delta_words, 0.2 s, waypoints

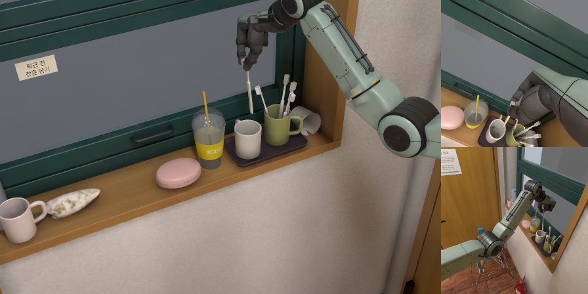R 36 715 1218, -22 97 1, -38 -10 92, 0, tips 19 42 148, 22 65 150, 8 54 76, -14 52 67. Camera 1022, -2 63 78, 100 3 0

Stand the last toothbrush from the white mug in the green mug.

R right 19 away 2 tipleft 1t502516495i503483493m500499501r500500500
